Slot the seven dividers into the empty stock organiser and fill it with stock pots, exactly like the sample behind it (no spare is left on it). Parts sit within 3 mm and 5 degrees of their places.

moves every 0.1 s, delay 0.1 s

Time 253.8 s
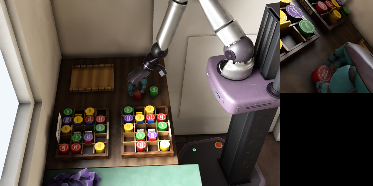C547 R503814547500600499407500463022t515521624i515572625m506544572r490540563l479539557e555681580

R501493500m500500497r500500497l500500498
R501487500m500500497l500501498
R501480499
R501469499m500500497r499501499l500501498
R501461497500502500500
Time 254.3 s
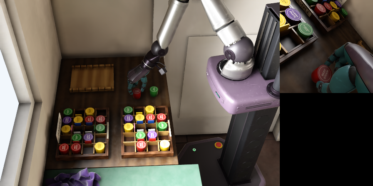C547 R503808547500600499407499463021t515522624i515572625m506544568r490540560l478540554e560676579

R500463491500506500500
R500472482500511500500
R498484473500517500500e484472436
R497492467500522500500e476478425
R497496465500524500500
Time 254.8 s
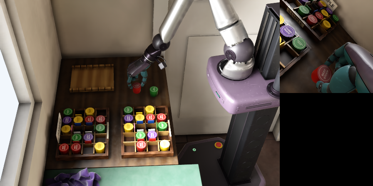C547 R503798541500600499403500476021t515522624i515572625m507544566r490541560l478541553e560664561

R497498465501525500500
R498498465501525500500
R498498465501525500500
R498498464500525500500
R497499464500525500500
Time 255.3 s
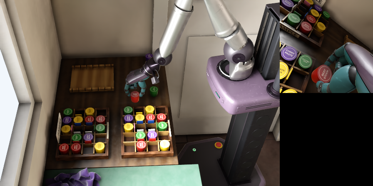C547 R501797526500600499401500512021t515522624i515572625m507544566r490541560l478541553e555661528

R497499464501525500500e509505424
R497499465501524500500e514508427
R498499466500523501500e515509437
R498499466500522501500e510509458
R498499467500523501500e502508478
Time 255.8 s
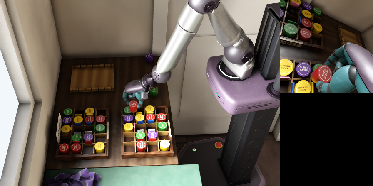C547 R499797510499600500412499548021t515522624i515572625m507544566r490541560l478541553e559664501

R498500467500524499500e495508489
R499501466499525499500
R499501464499525499500
R500501464499525499500
R499500464499525499500
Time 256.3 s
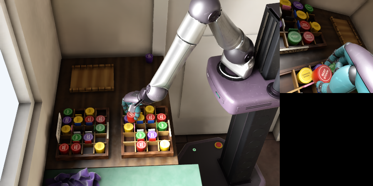C547 R498797495499600500434499575021t515522624i515572625m507544566r490541560l478541553e556668496

R499499465500525499500
R498499465500525499500
R498499465500525500500
R498500465499525500500
R498500467499523500500
